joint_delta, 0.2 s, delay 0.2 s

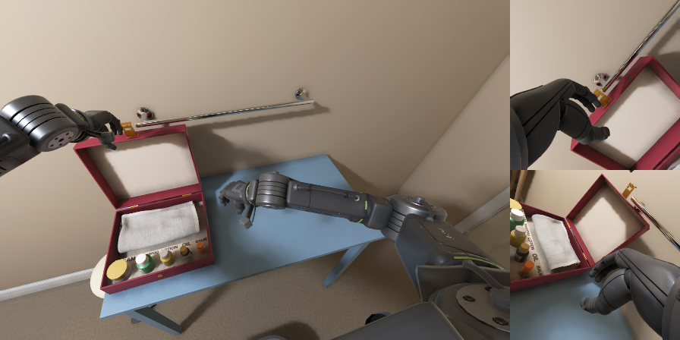R joints 44 42 -64 120 31 -59 37, 482 -55 209, 14 10 -99, 80 57 17, 34, tips 12 16 104, 19 63 105, 5 62 105, -8 34 55, -18 33 50. L joints 88 50 -83 99 48 -58 48, 649 206 392, 31 3 -95, -94 17 -30, 34, tips 12 -16 105, 20 -62 105, 5 -63 105, -8 -33 56, -18 -33 50. Torso joints 768. Base. Camera 131 -22 719, 67 -20 -72, -28 -96 0

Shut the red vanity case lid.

R500500500501500499501501t500500500i500500501m500501500r500500500l500500499 L525354520235605493397500t500500500i500500500r500500500l500500500 B500500500
